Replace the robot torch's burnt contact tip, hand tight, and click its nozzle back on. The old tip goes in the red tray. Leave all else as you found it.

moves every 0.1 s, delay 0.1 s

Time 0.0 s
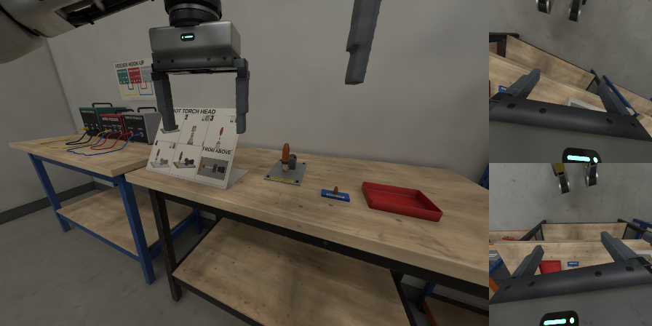C520 R540499291500600500402500522110e581479242 L483514317500600500402500522110e425493292

hold
R500498500 L500498500
R500494500e500494500 L500494500e500494500
R500489500e500488500 L500489500e499488500
R500484500e501482500 L500484500e499482500
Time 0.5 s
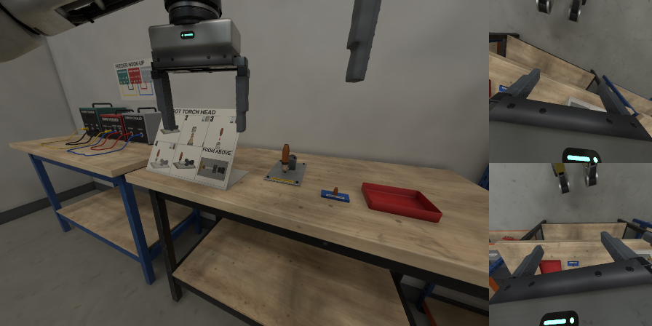C519 R540494290500600500402500522110e580474241 L483509316500600500402500522110e425488291

R500479500e500479500 L500479500e500479500
R500474500e498477501 L500474500e502477500
R500473500e496477500 L500473500e503477500
R500476500e497478500 L500476500e501478500
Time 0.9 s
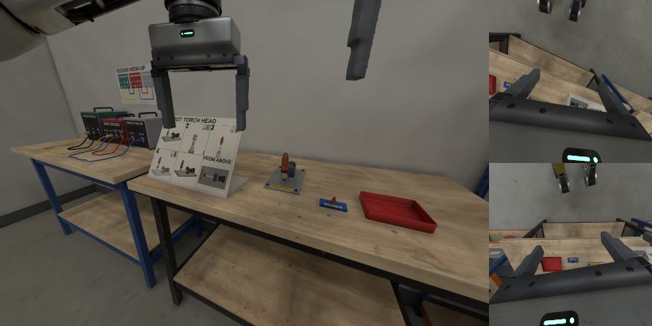C519 R541499292500600500402500522110e581479244 L485514319500600500402500522110e427493294

R500478500e499479500 L500478500e500479500
R500479500e500479500 L500479500e500479500
R500480500e501480501 L500480500e499479500
R500480500e501479501 L500480500e499479500
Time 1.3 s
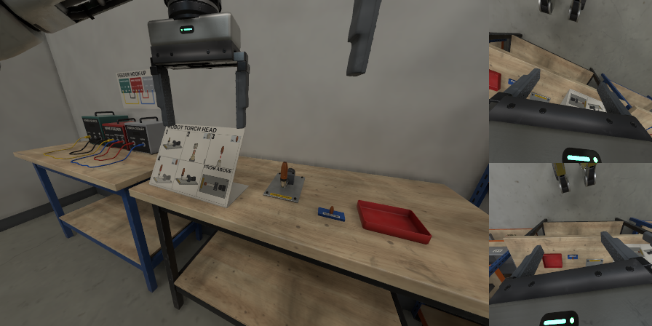C518 R542493293500600500402500520110e582475245 L484508318500600500402500520110e427489292

R500479500e501479500 L500479500e500478500
R500478500e500478499 L500478500e500478500
R500478500e500478500 L500478500e500478500
R500478500e499478499 L500478500e500478500
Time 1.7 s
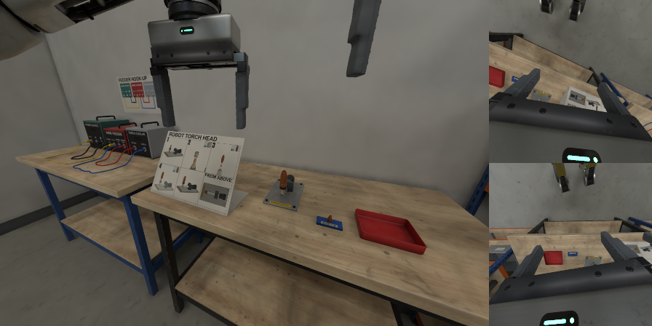C520 R540492293500600500402500521110e580474245 L483507319500600500402500521110e426488293

R500479500e500479500 L500479500e500479500
R500479500e500479500 L500479500e500479500
R500479500e500479500 L500479500e500479500
R500480500e501479500 L500480500e500479500
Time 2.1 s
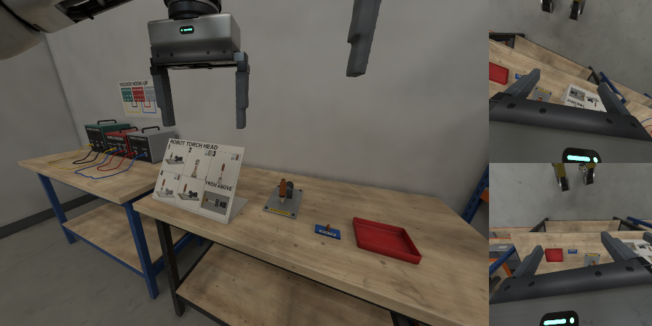C519 R541491290500600500402500520110e581473242 L484505315500600500402500520110e427486289

R500480500e502480501 L500480500e499479500
R500483500e503480500 L500483500e498480501
R500488500e503483499 L500488500e497484501
R500494500e502490499 L500494500e498491501
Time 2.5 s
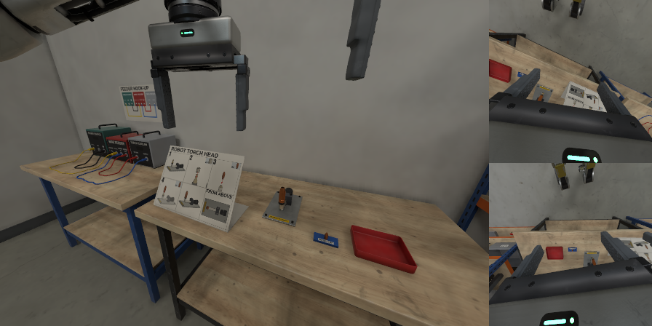C520 R539495290500600500402500521110e579476242 L482510316500600500402500521110e424490289

hold
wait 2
R500499500 L500499500
hold
B504500500
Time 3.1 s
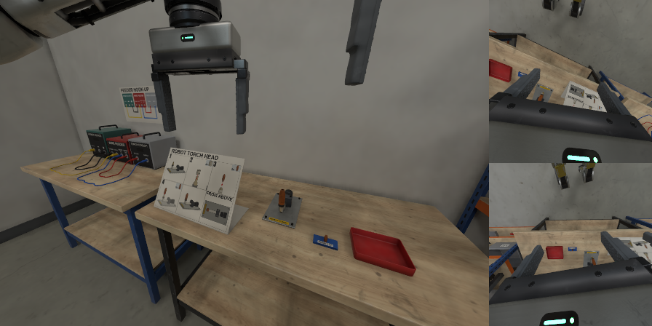C519 R540495292500600500402500521110e581475243 L483510318500600500402500521110e425489292

B513500500
B526500499
B539500499
B550500499
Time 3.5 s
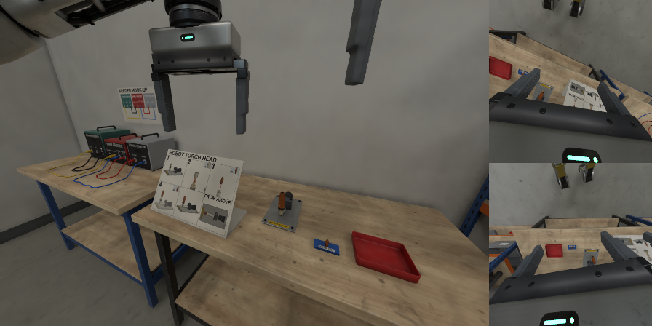C520 R540496288500600500402500522110e580475238 L483511314500600500402500522110e425490287

B558500499
B563500498
B564500498
B563500499
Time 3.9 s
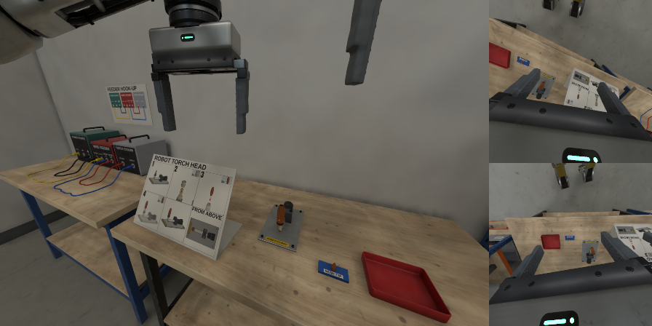C519 R541496291500600500402500522110e581475243 L484511318500600500402500522110e426489293

B559500499
B553500499
B543500499
B532500499
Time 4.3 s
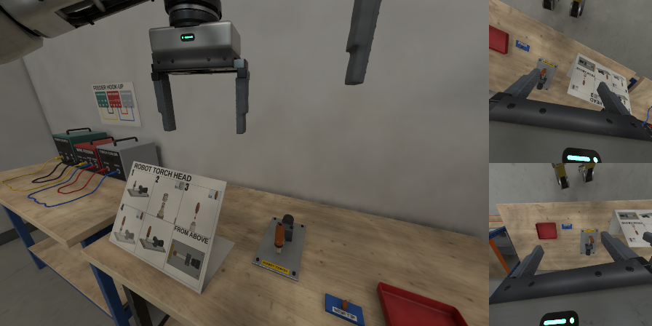C520 R540497293500600500402500521110e580476241 L483511319500600500402500521110e424490291

B519500499
hold
hold
hold
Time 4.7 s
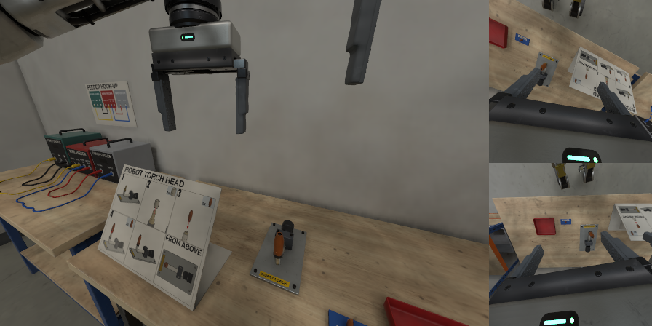C520 R541497294500600500402500521110e582477245 L484512320500600500402500521110e426491294

hold
hold
hold
hold
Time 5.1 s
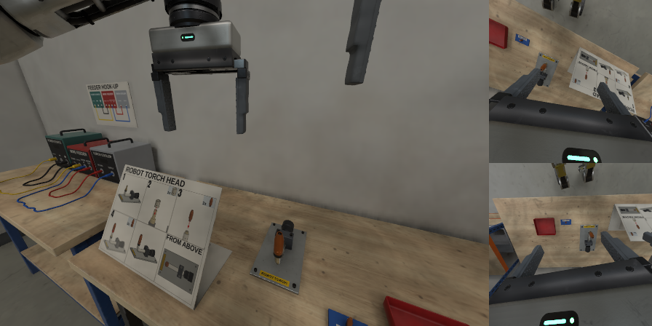C520 R540496290500600500402500521110e581475241 L484511316500600500402500521110e425489290

R503511501500504500494 L506509503500500500495e502499500
R507523504500508500484 L513520508500500500486e506497500
R512534506500513500500 L521529513e511496500
R514540507500516500489 L525535515500500500490e515500505
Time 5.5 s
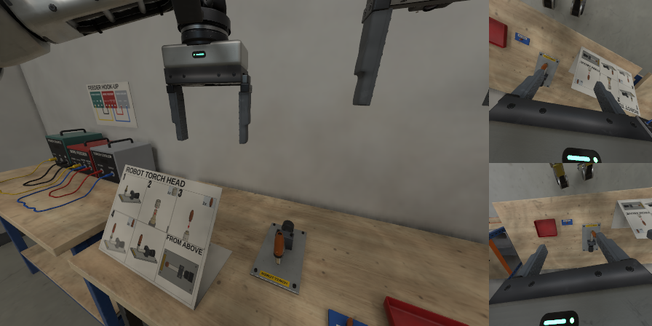C520 R543502291500600500404500529094e584476240 L487516318500600500402500521096e426489290

R515545507500517500500 L527539516e517507512
R515547507500517500488 L528541517500500500490e519512516
R515548507500518500500e523516503 L529542518e521513517
R516548507500518500489e524519507 L529542518501500500491
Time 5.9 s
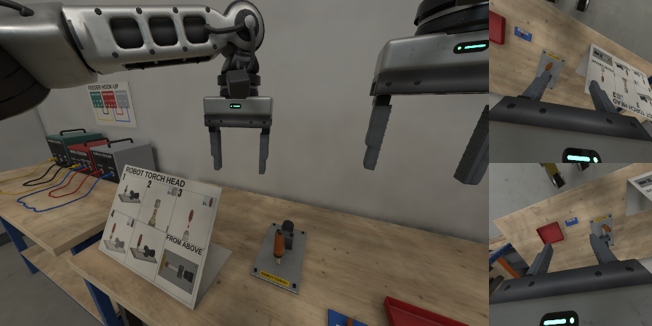C520 R549522294501600500415501552071e592480239 L499533325500600499402500521076e434491294

R516548508500518501500e524522509 L529541517
R515547508500518500489e520520507 L528541517500500499490
R515547507501518500500e515516505 L528541517
R515548507501518500489 L528542517500500500490
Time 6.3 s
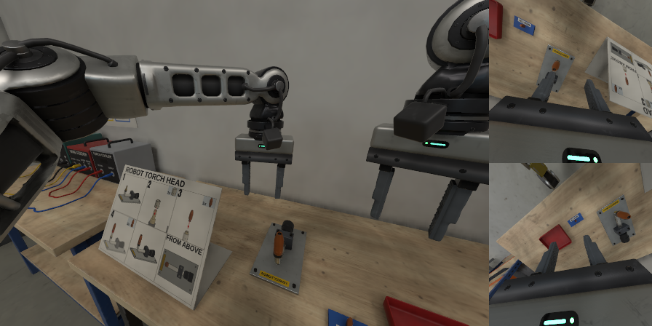C520 R555542297500600500432500573049e602488242 L511551332500600499402500521057e444498301

R516548507500518500500e515521508 L526542516
R516547508500518500492e515523510 L523542514
R514543507500516500500e514524510 L517541511
R511536505500514500496e512521508 L510537506
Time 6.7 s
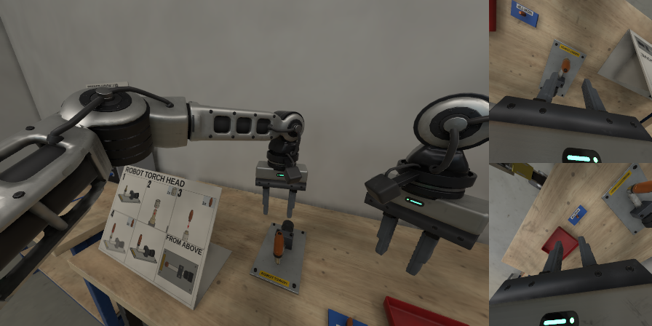C520 R562562300500600500453500588030e607496245 L521569339499600499402499521047e456508306

R508527504500510500500 L505529502
R506518503501507500500 L501520501501500499503
R503509501e504507501 L500510500
Re503505500 L500503500500500500496
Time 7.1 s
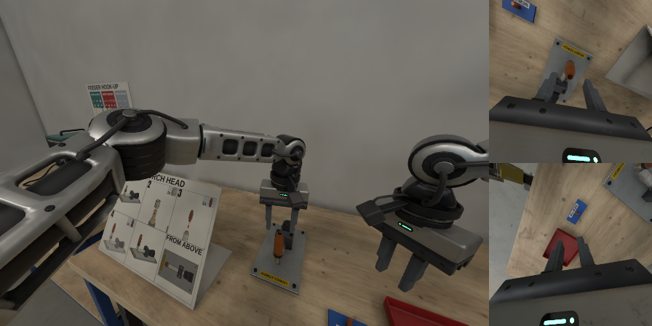C520 R565573302500600500466500594026e611503248 L523580340500600500402500521050e460514308

R500500500
hold
hold
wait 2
R500500500500523500500 L500512501500500500497
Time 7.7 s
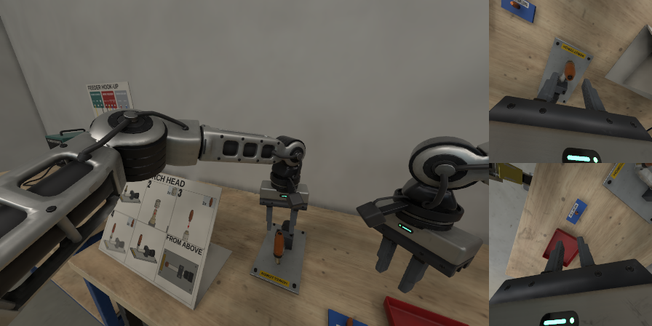C520 R565573302500600500466500594026e612504248 L524580340500600500402500521046e460514308

R500500500500547500500e500501501 L500525502500500500496
R500500500500557500500 L500531501
R500500500500557500500e501502501 L501529501
R500500500500557500500 L501525500
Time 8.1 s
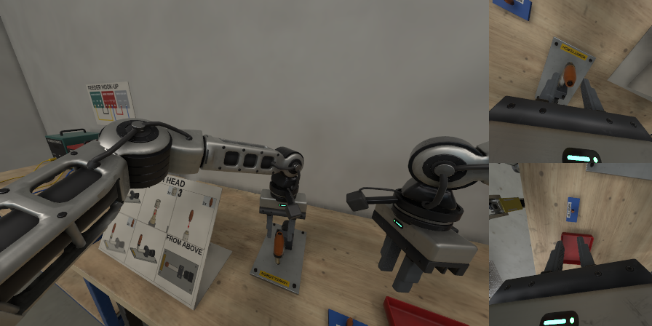C520 R565573302500600500519500598026e612504248 L524588341499600500402500521042e460518310

R500500500500557501500 L500520500
R500500500500557500500e500500500 L500511500
R500500500500557500500 L500503500500500500460
R500500500500557500500e501502500 L500500500500500500460
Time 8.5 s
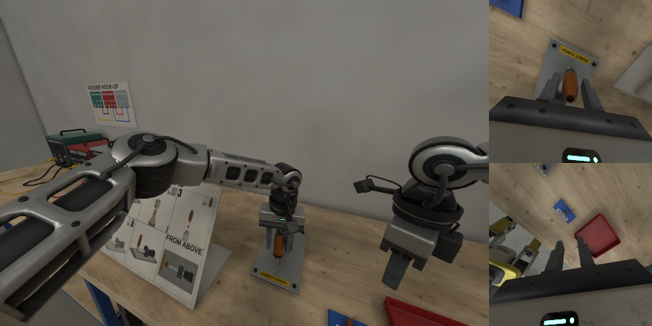C520 R565573302500600500585500552026e612504248 L524597340500600500402500521042e461523311

R500499500500553500500 L500500500500500500472
R500500500500534500500
hold
R500500500500502500500
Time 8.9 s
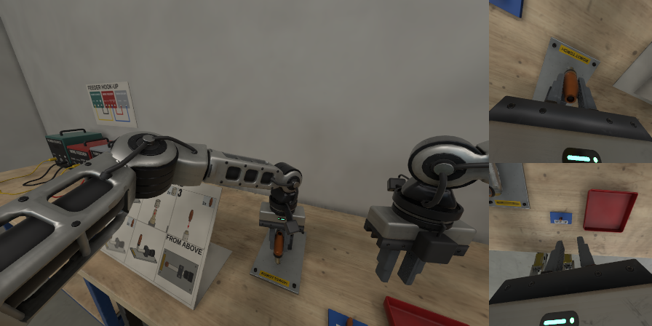C520 R565573302500600500599500488026e611503248 L524597341500600500402500521025e461523311

hold
hold
hold
R500500500500523500500e502503501 L500495500
R500501500500546500500 L500489500
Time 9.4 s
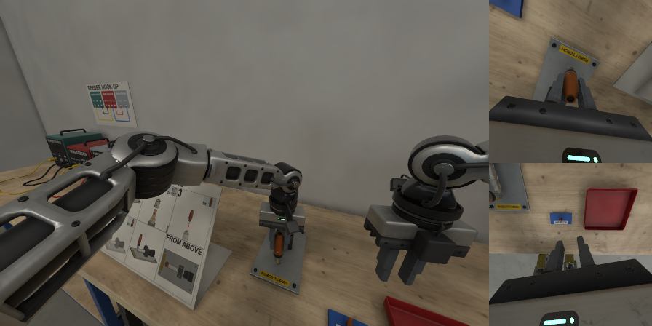C520 R565573302500600500598500480026e611503248 L524597341500600500402500521026e461523311

R500500499500556500500e500500500 L500481500
R499499499500557500500e501502500 L500472500
R499499499500557500500 L500465500
R499501502500554500500e499498501 L499464500e498481494
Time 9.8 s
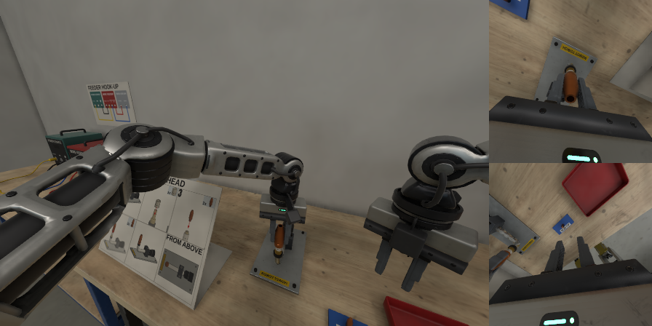C520 R565573302500600500552500415026e612504248 L524589341500600500402500521025e461520310

R493502508500537500500e496502509 L497461499e496479493
R484503514500519500500e489502519 L494461496e492480493
R476504522500512500500 L483471489e479481495
R470504528500512500500 L471483482e465482496
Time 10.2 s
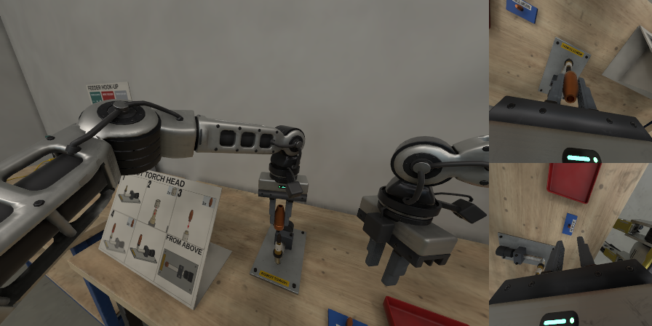C520 R562574305500600500510500400026e609504252 L522574340500600500402500521025e458511308

R466506532500514500500 L461493476e455484495
R465506533501514500500 L456498473e450488493
R464506534501515500500 L453501472e449491490
R465506534501515500500 L453501471e450493487
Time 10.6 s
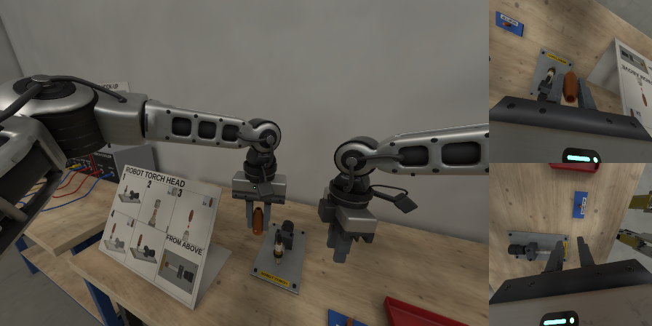C520 R547577319500600500487500401026e596503266 L505570329500600500402500521025e441504305

R465506534500515500500 L453501471e450496484
R466506533500514500500 L454501471e452499482
R469505529501512500500 L458501474e456502481
R474504525501511501500 L463500477e462504482
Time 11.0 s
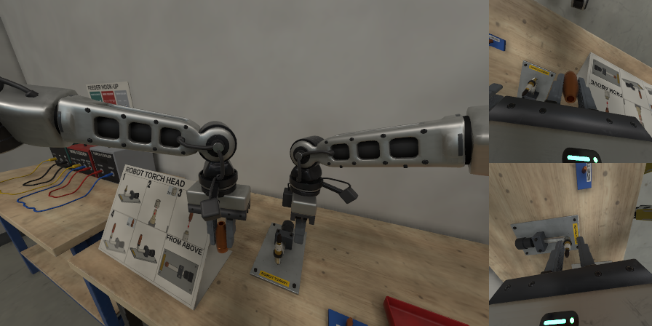C520 R533579332501600499468499405026e578507279 L488570318500600500402500521025e420502298

R481503519501508501500 L472500482e471505485
R487503513501506500500 L481501488e481504490
R494501506 L491501494
R499500502
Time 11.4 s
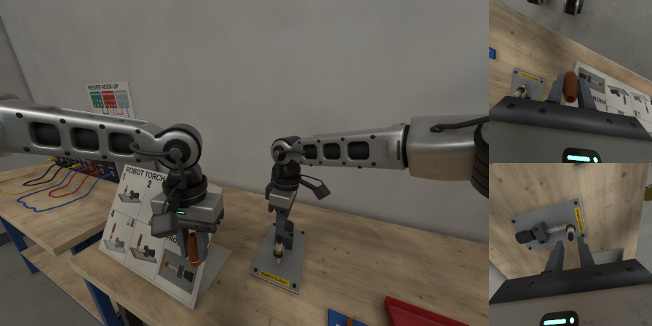C520 R524580340500600500456500410026e567511284 L475570310500600500402500521025e407504292

hold
hold
R500500500
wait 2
R500510500500500500503
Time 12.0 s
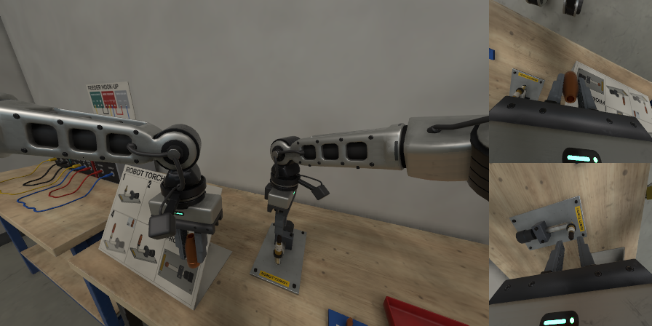C520 R524580341500600500456500410026e567511284 L475570310499600500402500521025e406504292

R500520499500500500494
R500523499
R500518500
R500510500
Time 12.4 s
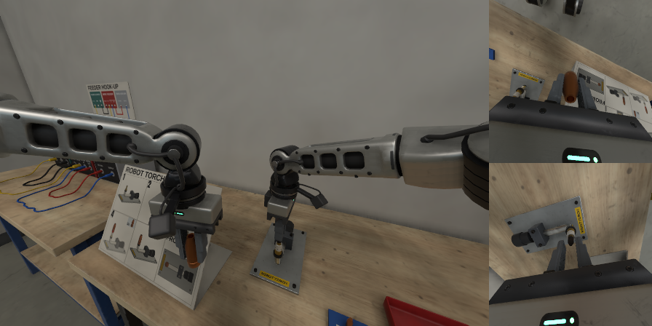C520 R524586340500600500456500410020e567514285 L475570310500600500402500521025e406504292

hold
hold
R500500499
hold
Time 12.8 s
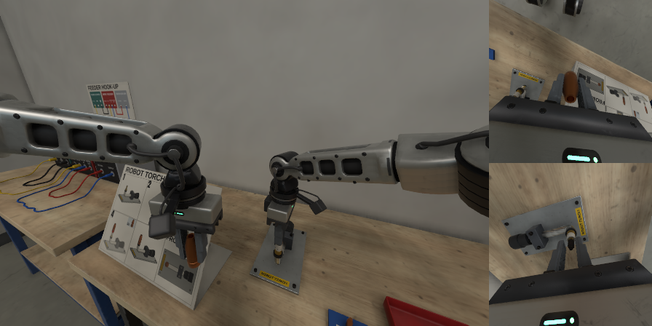C520 R524589340500600500456500410020e567515285 L475570310500600500402500521025e406504292

R500500500500500500480
hold
hold
hold
R500500500500496500500
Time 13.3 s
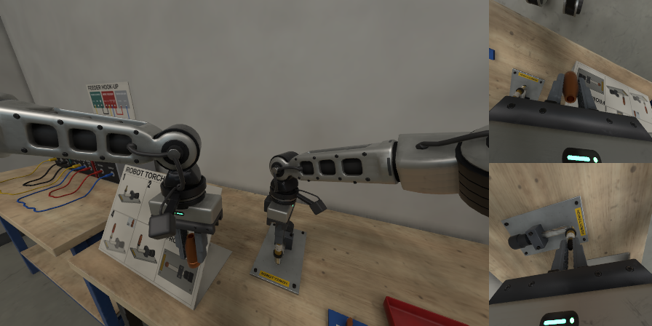C520 R524589340500600500456500410010e567515285 L475570310500600500402500521025e406504292

R500500500500477500500
R500500500500456500500
R500500500500445500500
R500499500500443500500
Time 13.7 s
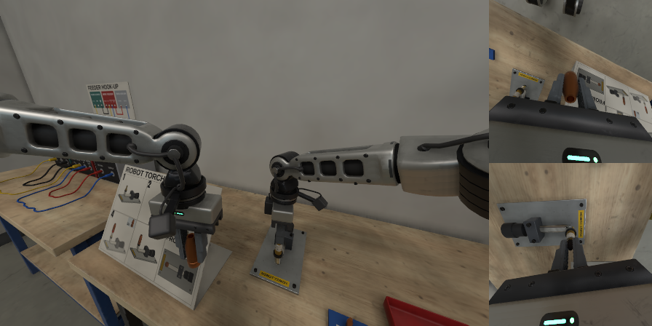C520 R524589340500600500477500403010e568516286 L475570310500600500402500521025e406504292

R500499500500443499500
R500499500500443499500
R500499499499443500500
R500499499499443500500
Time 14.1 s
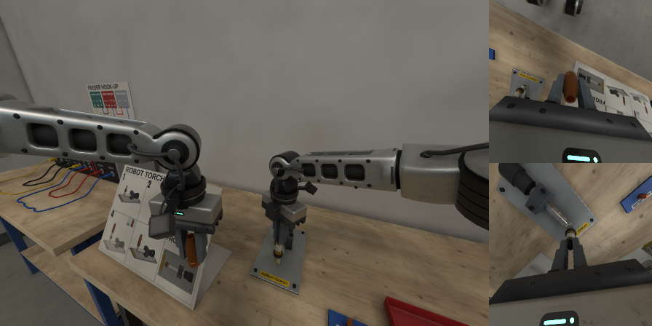C520 R524589340500600500565500424010e570520286 L475570310500600500402500521025e406504292

R500499499500443500500
R500499499500443500500
R500499499500443500500
R501499499500443500500
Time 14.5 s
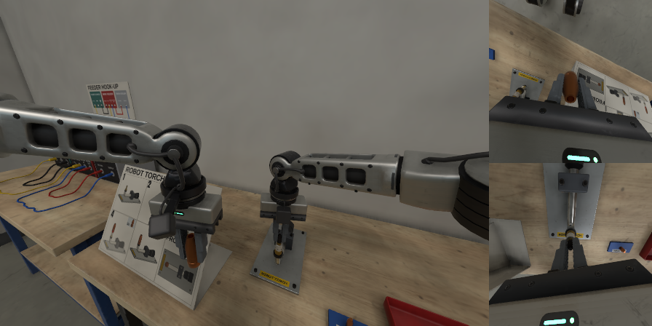C520 R524589340500600500599500486010e571523287 L475570310500600500402500521025e406504292

R501499499500443499500e501502500
R501498499500443499500
R501498499500443499500
R501498499500443500500
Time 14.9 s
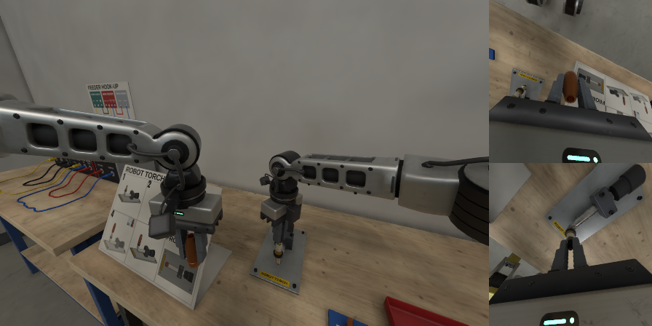C520 R524589340500600500576500564010e572525287 L475570310500600500402500521025e406504292

R502498499500443500500
R502498499500443499500
R502498500500443499500
R502498500500443499500
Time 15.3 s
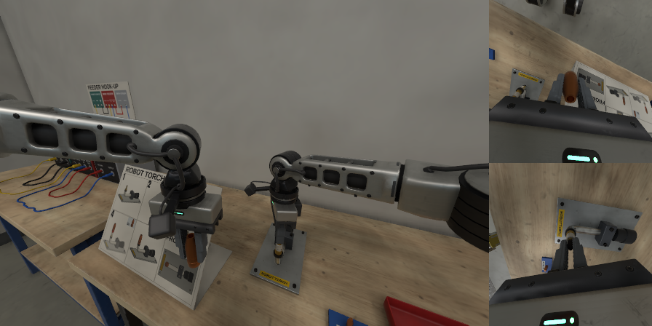C520 R523589340499600500503500600010e573528287 L475570310500600500402500521025e406504292

R502498500500443499500
R502498500500443499500
R502498500500443500500e500498500
R501497501500443500500
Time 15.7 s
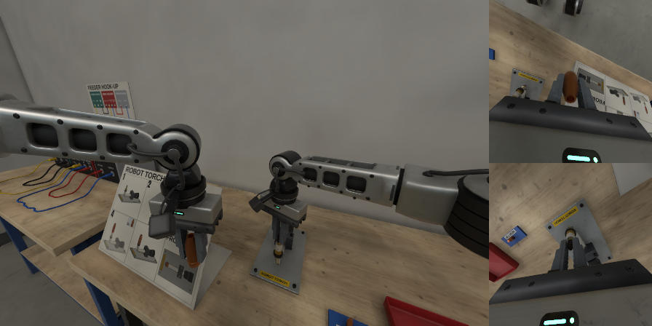C520 R524589340500600500421500561010e573530288 L475570310500600500402500521025e406504292

R501497501500443499500
R501497501501447500500
R501497501501466500500
hold
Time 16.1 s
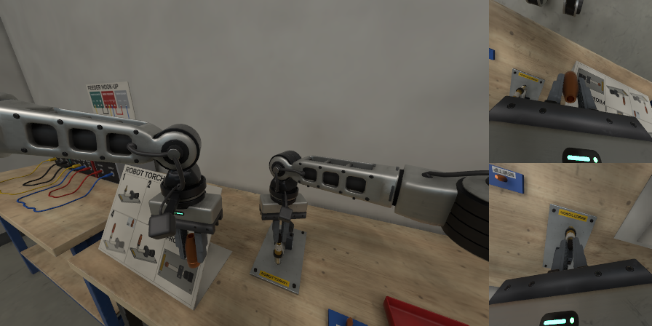C520 R524589340500600500401500484010e573530288 L475570310500600500402500521025e406504292

hold
hold
R500500500500500500500
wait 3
R500500500500500500514
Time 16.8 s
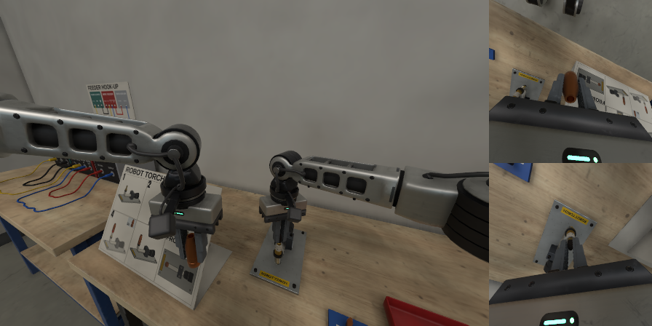C520 R524589340500600500404500473010e573531288 L475570310500600500402500521025e406504292

R500500500500500500510
hold
hold
R500499500500509500500
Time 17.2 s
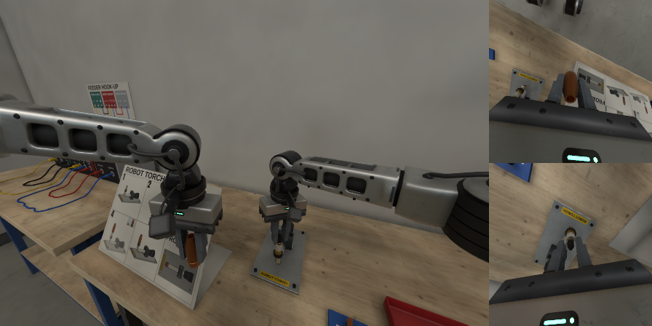C520 R524589340500600500404500473020e573531288 L475570310500600500402500521025e406504292

R500498500501530500500
R500498500501548500500
R500499500500556500500
R500500500499557500500
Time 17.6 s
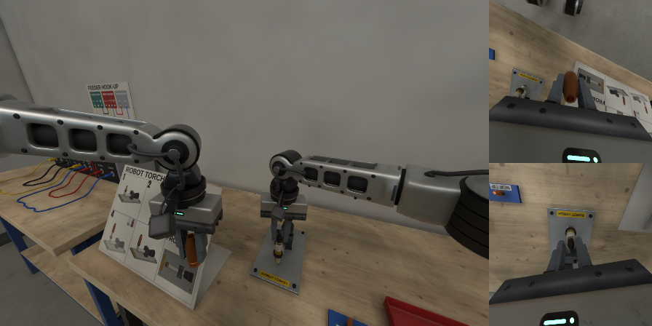C520 R524588340500600501402500522020e574530288 L475570310500600500402500521025e406504292

R500500500500557500500
R500500500500557500500
R500500500500557500500
R500501500500557500500e499492498
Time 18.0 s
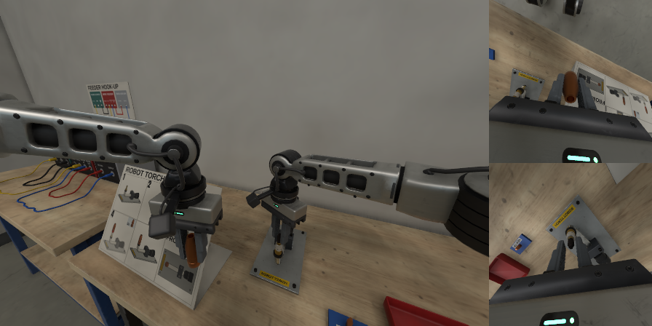C520 R524589340500600500451500587020e573529288 L475570310500600500402500521025e406504292

R500500500500557500500
R500500500500557500500
R500500500501558500500
R500500500501558500500
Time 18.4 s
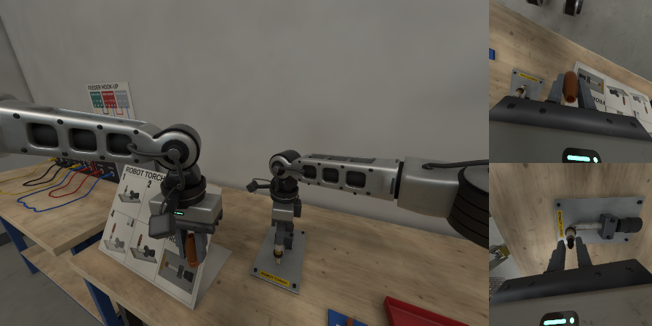C520 R524589340500600500532500595020e572526287 L475570310499600500402500521025e406504292

R500500500500557500500
R500500500500557500500
R500500500500557500500
R500500500500557500500
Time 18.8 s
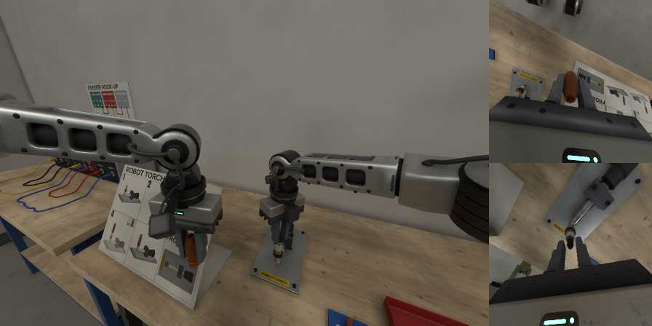C520 R524589340500600500592500539020e572524287 L475570310500600500402500521025e406504292

R500500500501557500500
R500500500501557500500
R500500500500557501500e497490498
R500500500500557501500
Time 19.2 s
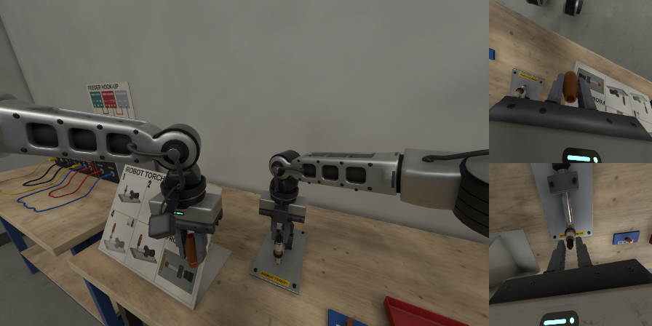C520 R524589340500600500591500458020e571522287 L475570310500600500402500521025e406504292

R500500500500557500500
R500501499500557500500
R500500500500557500500
R500500500500557500500
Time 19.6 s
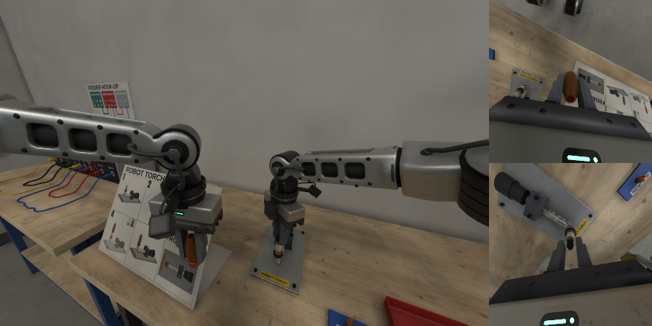C520 R524589340500600500530500405020e569518286 L475570310500600500402500521025e406504292

R500500500500557500500
R500500500500548500500
R500500500500527500500
hold
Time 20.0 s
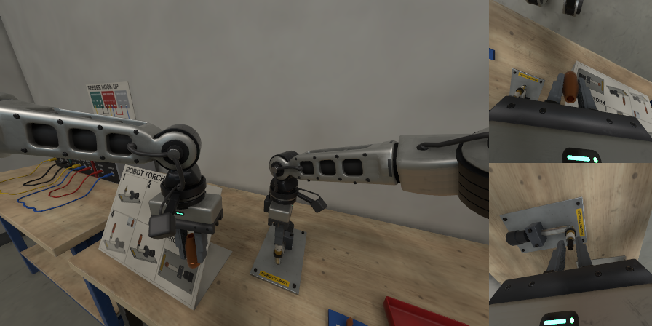C520 R524589340500600500458500409020e567516286 L475570310499600500402500521025e406504292

hold
R500500500500500500480
hold
hold
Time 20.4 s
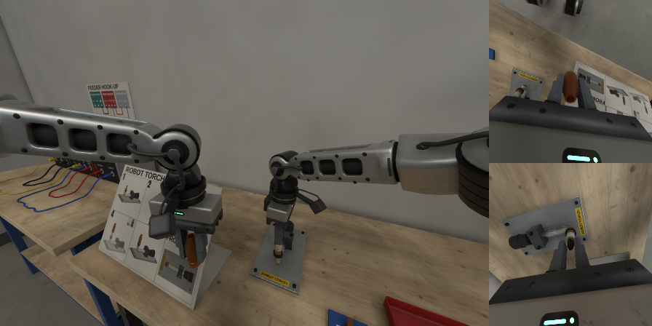C520 R524589340500600500455500410016e567515286 L475570310500600500402500521025e406504292

hold
R500500500500491500500
R500500500500469500500
R500500500500451500500
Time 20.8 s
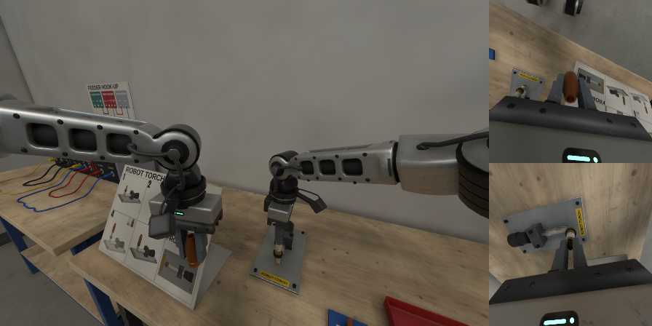C520 R524589340500600500465500406010e567516286 L475570310500600500402500521025e406504292

R500500500499444500500
R500500499499443500500
R500499499500443500500
R500499499500443500500
